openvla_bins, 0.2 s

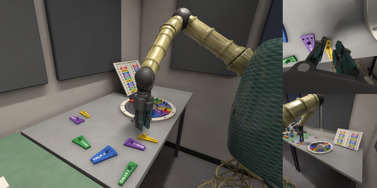R 5 147 670, -4 94 32, 81 -16 56, 28. Camera 417, 5 -94 -33

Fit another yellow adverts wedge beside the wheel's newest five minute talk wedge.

130 133 126 128 127 128 64
